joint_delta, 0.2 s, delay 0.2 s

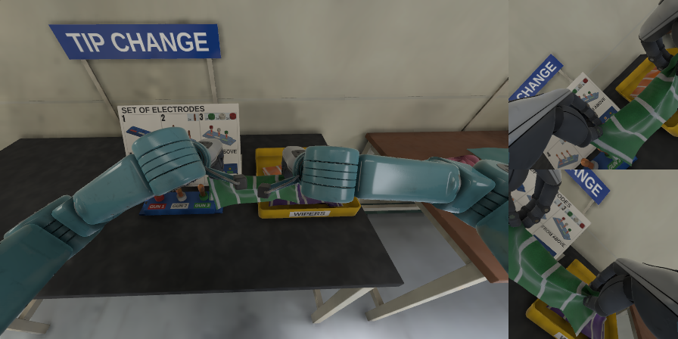R joints 83 32 -77 130 32 -102 85, 479 -85 200, 23 0 -97, 97 0 23, 0, tips 16 40 123, 21 53 125, 4 54 124. L joints 66 24 -55 130 22 -113 65, 479 90 221, 24 0 -97, -97 0 -24, 0, tips 15 -41 123, 21 -55 125, 4 -55 124. Torso joints 295. Base. Head 0 43. Camera 157 0 535, 73 0 -68, 0 -100 0

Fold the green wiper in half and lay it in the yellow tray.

Rt501509497i500494497m500499499 L500500500500500500500501t501493497i500506498m500502499 B504408498
